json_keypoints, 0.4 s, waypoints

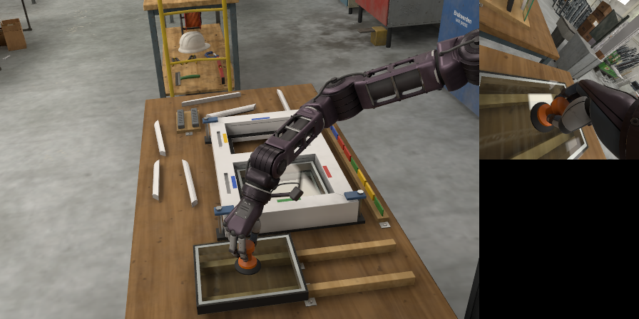R 597 -324 934, 4 -3 -100, 96 26 3, 10, tips 18 27 103, 22 52 106, 5 47 104, -9 36 47, -18 35 43. Base. Camera 1075 362 1675, -49 -70 -52, -80 60 -5
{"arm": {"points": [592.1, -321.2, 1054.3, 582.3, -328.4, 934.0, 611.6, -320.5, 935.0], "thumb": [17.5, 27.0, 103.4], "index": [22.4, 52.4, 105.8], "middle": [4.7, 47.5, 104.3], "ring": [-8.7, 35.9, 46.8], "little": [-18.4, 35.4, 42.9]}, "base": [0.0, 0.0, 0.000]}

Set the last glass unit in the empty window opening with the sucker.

{"arm": {"points": [591.4, -321.5, 1080.3, 587.2, -327.0, 960.1, 606.8, -321.8, 960.9], "thumb": [19.6, 62.8, 83.5], "index": [15.3, 27.2, 93.6], "middle": [4.3, 28.9, 92.2], "ring": [-8.8, 36.0, 46.5], "little": [-17.9, 34.6, 42.8]}, "base": [-0.1, 0.1, 0.000]}
